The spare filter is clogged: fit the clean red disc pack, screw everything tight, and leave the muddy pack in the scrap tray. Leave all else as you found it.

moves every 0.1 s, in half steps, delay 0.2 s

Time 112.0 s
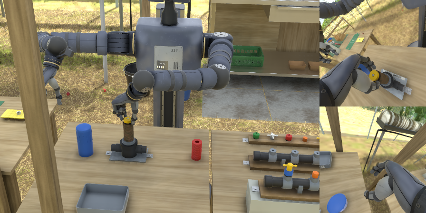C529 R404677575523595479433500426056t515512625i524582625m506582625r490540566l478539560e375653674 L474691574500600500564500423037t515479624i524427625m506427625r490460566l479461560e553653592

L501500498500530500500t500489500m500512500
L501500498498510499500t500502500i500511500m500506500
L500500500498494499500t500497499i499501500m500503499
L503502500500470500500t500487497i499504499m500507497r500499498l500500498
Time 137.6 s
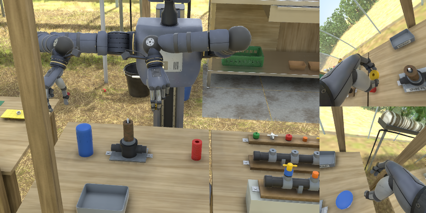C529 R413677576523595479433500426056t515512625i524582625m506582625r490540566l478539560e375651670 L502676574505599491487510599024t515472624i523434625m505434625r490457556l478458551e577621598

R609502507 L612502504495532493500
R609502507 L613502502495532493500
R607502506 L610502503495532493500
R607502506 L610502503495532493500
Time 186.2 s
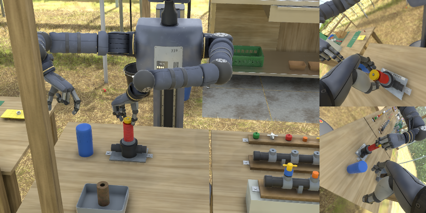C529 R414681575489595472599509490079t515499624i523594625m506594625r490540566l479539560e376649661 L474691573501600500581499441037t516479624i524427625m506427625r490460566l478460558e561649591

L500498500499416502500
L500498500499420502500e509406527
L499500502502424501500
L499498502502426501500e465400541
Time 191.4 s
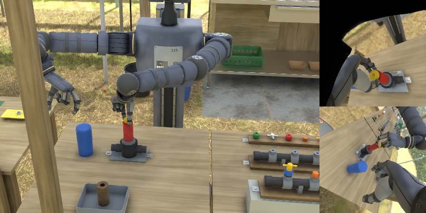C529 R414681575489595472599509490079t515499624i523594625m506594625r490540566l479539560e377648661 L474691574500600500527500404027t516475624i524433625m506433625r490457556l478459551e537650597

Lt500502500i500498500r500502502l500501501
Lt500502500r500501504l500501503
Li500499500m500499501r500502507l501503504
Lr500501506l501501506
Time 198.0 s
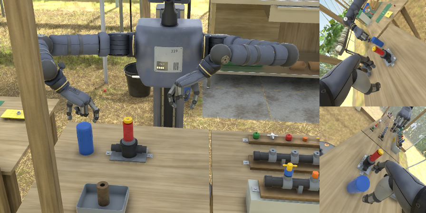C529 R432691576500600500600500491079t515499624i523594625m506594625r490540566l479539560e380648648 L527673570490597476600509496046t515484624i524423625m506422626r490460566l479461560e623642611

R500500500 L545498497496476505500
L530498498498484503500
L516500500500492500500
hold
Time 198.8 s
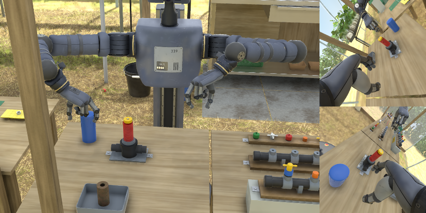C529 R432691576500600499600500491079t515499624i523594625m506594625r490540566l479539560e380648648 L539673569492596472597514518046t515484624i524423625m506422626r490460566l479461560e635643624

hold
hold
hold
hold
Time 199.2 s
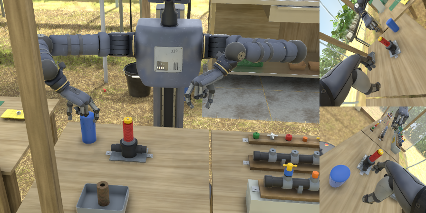C529 R432691576500600499600500491079t515499624i523594625m506594625r490540566l479539560e380648648 L539673569492596472597514518046t515484624i524423625m506422626r490460566l479461560e635643624

hold
R500500520
R500500546
R499498573
R498500590
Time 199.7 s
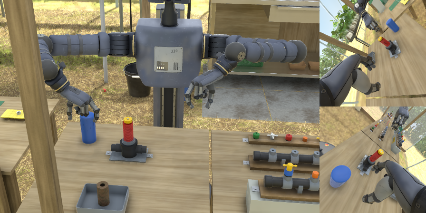C529 R432691578500600500600500491079t515499624i523594625m506594625r490540566l479539560e380648650 L539673569492596472597514518046t515484624i524423625m506422626r490460566l479461560e635643624

R500512584
R501526564503500500500t500504500i500497500m500497500
R501546534
R500560510t501516501i500492501m500492500r500500498l500501498
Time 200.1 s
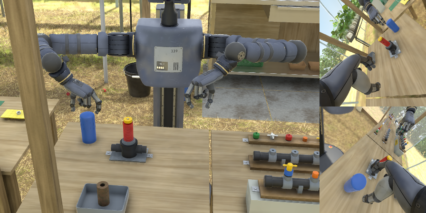C529 R432692595500600499600500491079t515499624i523594625m506594625r490540566l479539560e376652665 L539672569492596472597514518046t515484624i524423625m506422626r490460566l479461560e635643624

R500556500t500505500i500497500m500497500r500500499l500501500
R500542500t500499500i501500500m501500500r500500501
R500522500r500500501
R500506500i500502500m500502500
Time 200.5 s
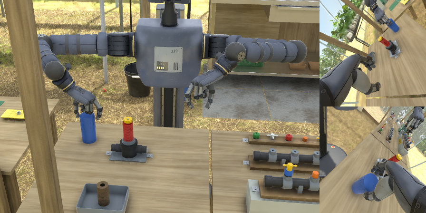C529 R432702599500600500600500491065t515508625i523588626m506589625r490540565l478539559e375655669 L539673569492596472597514518046t515484624i524423625m506422626r490460566l479461560e635643624

hold
R500500500t500502500i500496500m500496500
Rt500510500i500488500m500488500
Rm500488500
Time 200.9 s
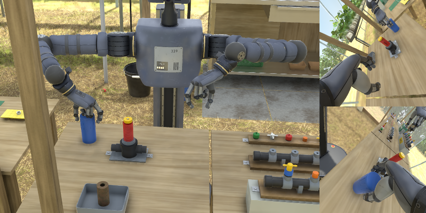C529 R432706599500600500600500491071t515504625i524590625m506590625r490540566l478540560e375655669 L539673569492596472597514518046t515484624i524423625m506422626r490460566l479461560e635643624

Rt500510500i500488500m500488500
Rt500497499i500492500m500489500
Rt501511499i499495499m500496499r500500499l501500499
Rt502526495i499492498m500493497r500500497l501500497
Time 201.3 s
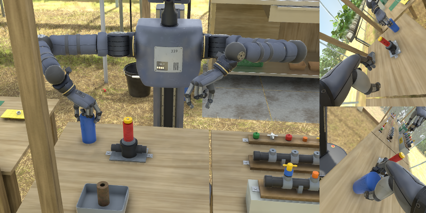C529 R432706599500600500600500491053t515511625i524579626m506578625r490540566l478540560e375655669 L539673569492596472597514518046t515484624i524423625m506422626r490460566l479461560e635643624

Rt503540492i499489498m500491496
Rt502535492i499486497m500487496r500500497
Rt502535491i498480496m499481495r500500497l500500498
Rl500500498
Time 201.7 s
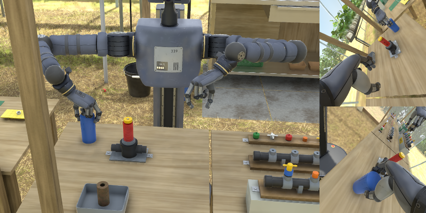C529 R432706599500600500600500491051t515513624i524579625m506579625r490540564l479540557e375655669 L539673569492596472597514518046t515484624i524423625m506422626r490460566l479461560e635643624

Rr500500497l500500498
Rr500500497l501501498
R502496501
R502482501500494500500r500501497l500501498
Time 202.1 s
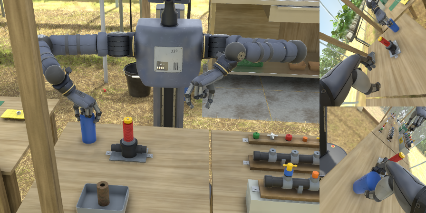C529 R432706599500600500600500491050t515513624i524578625m505578625r490540560l479540555e375655669 L539673569492596472597514518046t515484624i524423625m506422626r490460566l479461560e635643624

R500464500500486500500
R501444498500478500500e505482478
R504426498500470500500r499501499l500501498e506472469
R509410495500464500500
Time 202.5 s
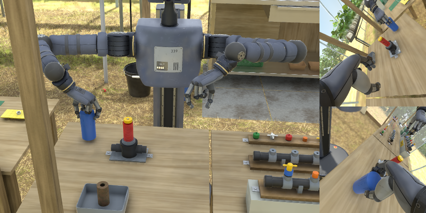C529 R432701599500600500600500498050t515513624i524578625m505578625r491541557l479541553e375655668 L539672569492596472597514518046t515484624i524423625m506422626r490460566l479461560e635643624

R513400493500462500500
R516396490500464500500r500501499
R520398488502466501500
R528410484502466501500e531452435
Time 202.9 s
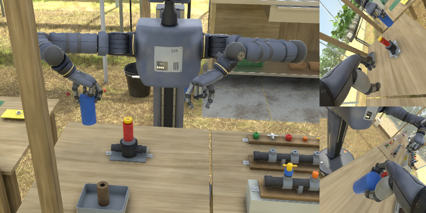C529 R433683598501600500598500521050t515513624i524578625m505578625r490542557l478542551e377648659 L539673569492596472597514518046t515484624i524423625m506422626r490460566l479461560e635643624

R537428478500462500500e538452428
R552444470500462500500e547454425
R567458461500462500500
R578474452500462500500
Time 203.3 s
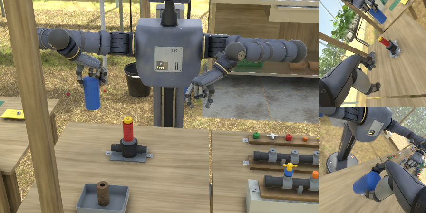C529 R439664595500600500588500547050t515513624i524578625m505578625r490542556l478542551e383639645 L539672569492596472597514518046t515484624i524423625m506422626r490460566l479461560e635643624

R589486448500462500500
R594496445500464500500e592474412
R593502446500464500500
R579514455499464502500
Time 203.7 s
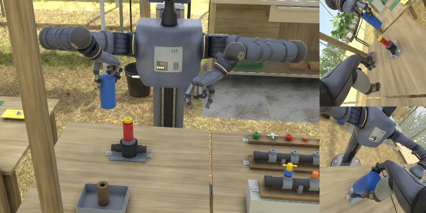C529 R458657583501600500569499573050t515513624i524578625m505578625r490542556l478542551e398631626 L539673569492596472597514518046t515484624i524423625m506422626r490460566l479461560e635643624

R561528464499464502500
R533542480498468499500
R511552493498474499500e516522482
R497560500500478500500e505520491
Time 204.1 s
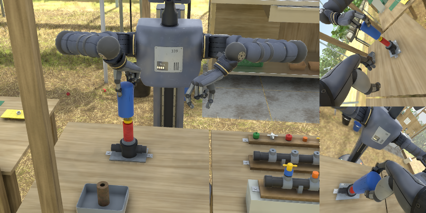C529 R474662574500600501547500588050t515513624i524578625m505578625r490542556l478542551e418630610 L539673569492596472597514518046t515484624i524423625m506422626r490460566l479461560e635643624

R498564503500478500500
R500568503500476500500
R501568498500476500500
R500554500500480500500
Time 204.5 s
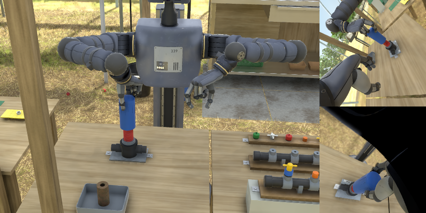C529 R474675574500600501530499595050t515513624i524578625m505578625r490542556l478542551e420635607 L539673569492596472597514518046t515484624i524423625m506422626r490460566l479461560e635643624

R499536502500486500500
R499516502
hold
Re503490500
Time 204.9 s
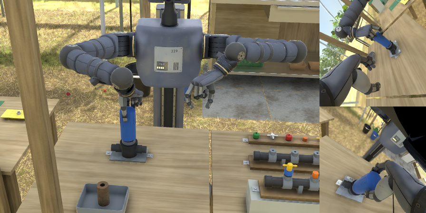C529 R474685574500600501518499598050t515513624i524578625m505578625r490542556l478542551e421642605 L539673569492596472597514518046t515484624i524423625m506422626r490460566l479461560e635643624

hold
hold
hold
R500500500
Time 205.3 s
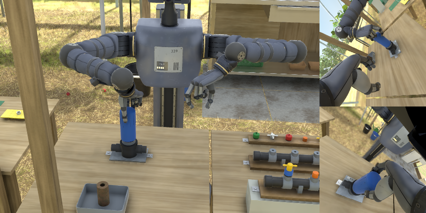C529 R474686574500600501518499598050t515513624i524578625m505578625r490542556l478542551e422641605 L539673569492596472597514518046t515484624i524423625m506422626r490460566l479461560e635643624

R502504501
R502508501
R500510500
R499510502
R499510502
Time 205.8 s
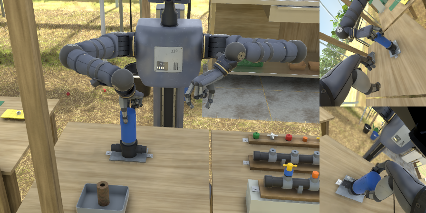C529 R475687574500600501518499598050t515513624i524578625m505578625r490542556l478542551e422642605 L539673569492596472597514518046t515484624i524423625m506422626r490460566l479461560e635643624

R500510500
R500510500
R500512500
R500500500
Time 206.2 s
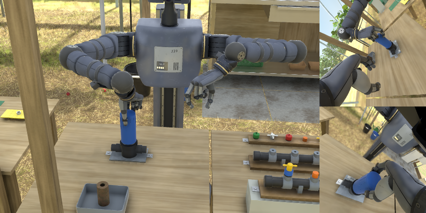C529 R474689574500600501518499598050t515513624i524578625m505578625r490542556l478542551e421643605 L539672569492596472597514518046t515484624i524423625m506422626r490460566l479461560e635643624

hold
hold
hold
hold
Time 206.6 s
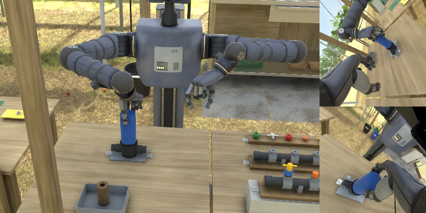C529 R474689574500600501518499598050t515513624i524578625m505577625r490542556l478542551e421643605 L539673569492596472597514518046t515484624i524423625m506422626r490460566l479461560e635643624

hold
R500500500500504500500
R500500500500514500500
R500500500500538500500
R500500500500564500500e455500525
R500500500498588499500
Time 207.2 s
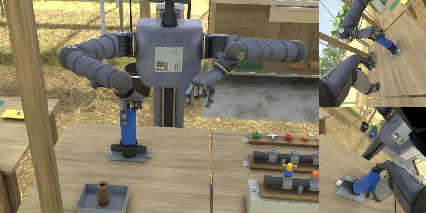C529 R474689574500600501526499597050t515513624i524578625m505577625r490542556l478542551e420643605 L539673569492596472597514518046t515484624i524423625m506422626r490460566l479461560e635643624

R500500500498604499500e422496553
R500500500500610500500
R500500500500610500500e426488569
R498500499500610500500
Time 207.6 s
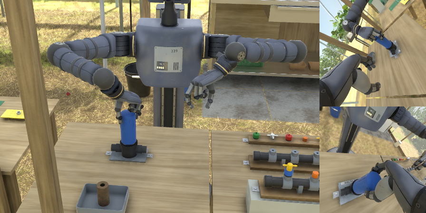C529 R475689574500600500581500559050t514513624i524578625m505577625r490542556l478542551e408643613 L539673569492596472597514518046t515484624i524423625m506422626r490460566l479461560e635643624

R499500502498610499500i497481496m501482494r500501500e444474571
R499500502498600499500e463456563
R499500502500588500500
R499500502499580502500
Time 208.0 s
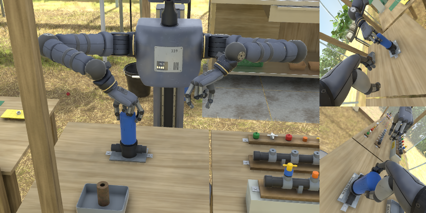C529 R475689574500600500600500491050t514513624i524578625m506577625r490542556l478542551e394639628 L539673569491596472597514518046t515484624i524423625m506422626r490460566l479461560e635643624

R499500502499576502500
R499500502500576500500
R499500502499576502500e517466498
R499500502500578503500t506536491
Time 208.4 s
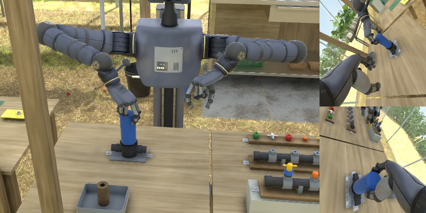C529 R475689574501600500571499429050t513513624i524578625m507578625r490543556l478542551e391630635 L539673569492596472597514518046t515484624i524423625m506422626r490460566l479461560e635643624

R500500503500582503500
R500500503500590503500
R500500503500602503500
R500500503500608503500e595452440
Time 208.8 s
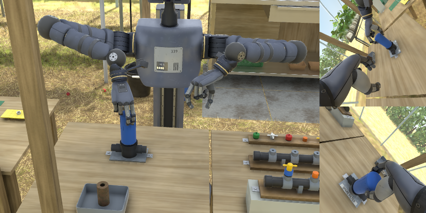C529 R475689573501600500527500404050t513513624i524578625m507578625r490543556l478542551e397623633 L539673569492596472597514518046t515484624i524423625m506422626r490460566l479461560e635643624

R502500504500610503500
R502500504500612503500e604470445
R502500504500612503500
R502500504502604504500e586496458
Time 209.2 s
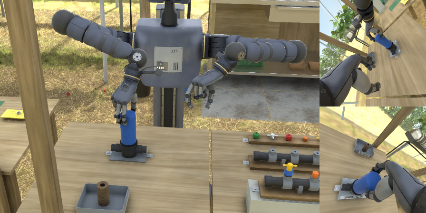C529 R474689573501600499442500418050t514513624i524578625m507578625r490543556l478542551e414614621 L539673569492596472597514518046t515484624i524423625m506422626r490460566l479461560e635643624

R503500502503590502500t505534492m500483495
R503500502502564501500t502517498i498491499m500491498
R503500502502534501500t499500500i500501500m500500501
R503500502502514501500t499498500i500502500m500502500
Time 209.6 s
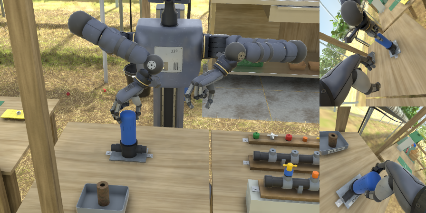C529 R474689574500600500404500471050t515513624i524578625m507578625r490543556l478542551e431613613 L539673569492596472597514518046t515484624i524423625m506422626r490460566l479461560e635643624

Rt500497500i500502500m500503500
Rt500497500i500503500m500503500
R502500501500500500500t500492500i500508500m500508500r500499502l500499502
Rt500494500i499509500m500509500r500497504l500499503
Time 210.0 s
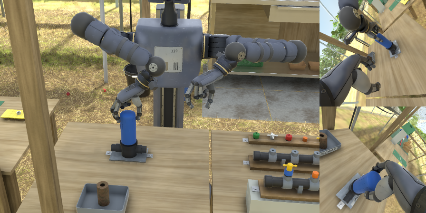C529 R474689574500600500401500487055t514511624i524581625m507581625r490543556l478542551e434614611 L539673569492596472597514518046t515484624i524423625m506422626r490460566l479461560e635643624

Rt500497500i499505500m500505500r500498506l501498506
Ri499500500r500499504l500499504
R498500499500494500500i500498500m499498500r500500502l500500503
R498500499500482500500r500500502l500500502
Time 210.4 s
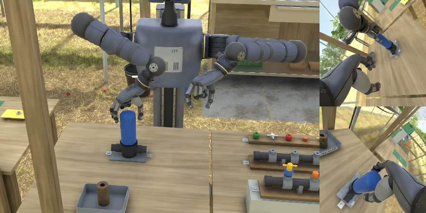C529 R475690574500600500401500487070t514505624i524590625m507589625r490541560l478541554e434614611 L539673569492596472597514518046t515484624i524423625m506422626r490460566l479461560e635643624

R500498500500462500500
R499498502500440500500r500500502e468488521
R499500502500418500500r500500502l500500501
R499500502500402500500r500500502
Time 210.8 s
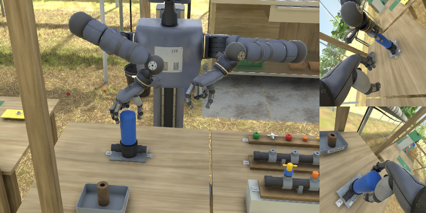C529 R475690574500600500406500467068t514505624i524588625m506588625r490541563l478540558e432613612 L539673569492596472597514518046t515484624i524423625m506422626r490460566l479461560e635643624

R500500500500394500500r500500502e411512545
R498500499500392500500l501499501
R499498502500392500500e403536556
R499500502500392500500
